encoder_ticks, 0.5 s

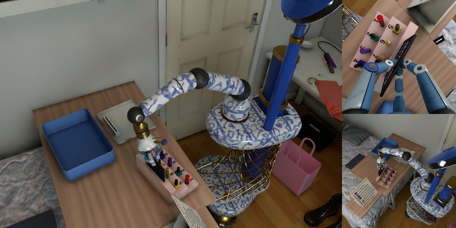R joints -14 51 6 55 16 80 -8, 592 250 181, -19 30 -93, 92 39 -6, 2, tips 0 -13 146, 5 3 147, -6 4 146. Torso joints 523. Base. Camera 796 1110 1326, -22 -69 -69, -95 30 2
1891,2629,2118,2670,2229,2962,1959,2,0,-13,146,5,3,147,-6,4,146,523,0,0,2048

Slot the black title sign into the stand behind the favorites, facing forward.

1892,2636,2119,2688,2229,2938,1951,0,0,-2,141,-10,-7,136,8,-4,137,523,0,0,2048
